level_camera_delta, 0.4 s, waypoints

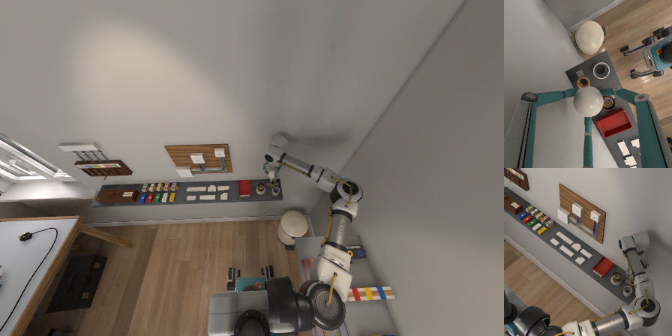R 131 908 609, -1 100 5, -81 2 -59, 53, tips 0 -32 199, 28 17 199, -29 17 199. Base. Camera 1058, 0 81 59, 100 0 0

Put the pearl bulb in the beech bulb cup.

R515530513500506500485t500527493i468481488m533480488 B500500500
